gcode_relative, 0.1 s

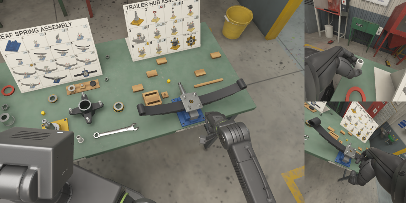R 452 -306 232, 0 1 -100, 90 43 0, 13, tips 14 21 90, 14 58 92, 6 36 62, -8 34 55, -18 33 50. L 372 731 85, 77 -24 -59, -28 -96 3, 13, tips 12 -24 105, 21 -49 106, 5 -51 106, -8 -35 50, -18 -34 46. Base. Camera 78 -211 988, 46 16 -88, 38 -92 3

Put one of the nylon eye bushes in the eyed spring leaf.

T1 G91 G1 X0.0 Y-0.5 Z-0.2 A0.0 B0.0 C0.0 S13.4
T2 G91 G1 X-11.7 Y-15.9 Z-2.4 A-2.6 B2.6 C0.8 S0.0
